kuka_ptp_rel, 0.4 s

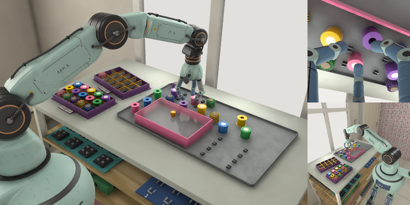R joints 104 62 51 9 70 -99, -180 -661 67, 1 0 -100, 99 -15 1, 43, tips 0 -29 146, 26 15 147, -26 15 147. Torso joints 266. Base. Camera -847 297 737, 57 -64 -52, -75 -66 -2

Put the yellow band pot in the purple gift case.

PTP_REL {A1 3.37, A2 4.71, A3 -8.60, A4 -0.37, A5 4.32, A6 -2.65}
GRIP(43.4)
